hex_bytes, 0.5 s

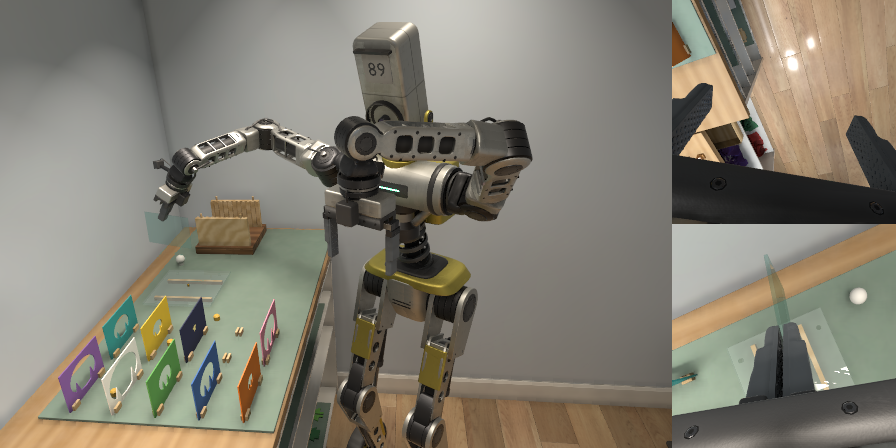R -543 611 1460, -51 84 17, 32 0 95, 2. L 24 429 805, 0 100 0, 79 0 -61, 110. Base. Camera 860, -2 41 91, 100 4 0

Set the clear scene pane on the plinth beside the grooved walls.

9B1B2D8B75A780CBB3FFF800800800800800800000800800800
